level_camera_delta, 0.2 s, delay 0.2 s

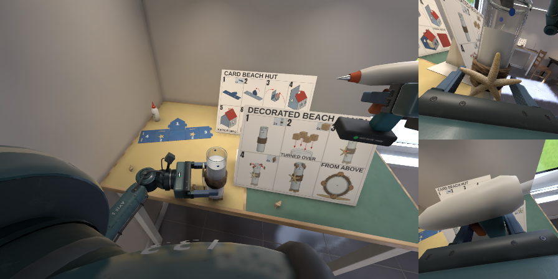R 362 174 307, 17 43 88, 98 0 -19, 55. L 13 466 310, 100 4 5, 5 -1 -100, 91. Base. Camera 566, 0 69 73, 100 0 0

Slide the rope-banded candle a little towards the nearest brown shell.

R500499499500500500498 L448498497501500500500 B500500500
